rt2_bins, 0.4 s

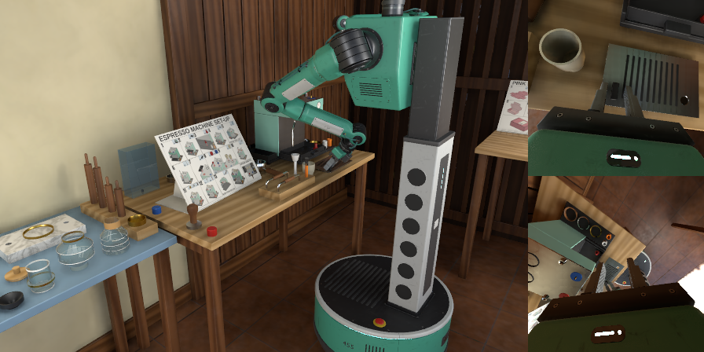R 455 -359 404, 0 0 -100, -70 -71 0, 40. L 301 -31 25, 61 0 -79, 0 -100 0, 30. Base. Camera -577 1463 628, 60 -72 -35, -77 -64 -2

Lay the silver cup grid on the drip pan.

0 128 128 128 128 128 128 163 128 128 128 128 128 128 255 128 128 128
